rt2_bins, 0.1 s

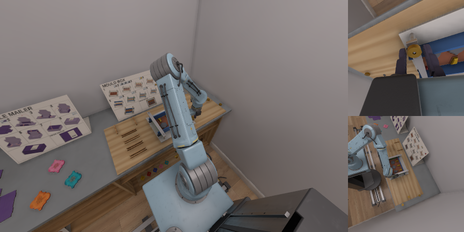R 386 -288 92, 0 0 -100, 16 99 0, 33. Base. Head -33 49. Camera 5 142 747, 55 -36 -76, -55 -84 0

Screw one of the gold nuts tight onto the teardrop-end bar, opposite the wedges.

0 131 129 128 128 128 172 137 128 128 128 128 128
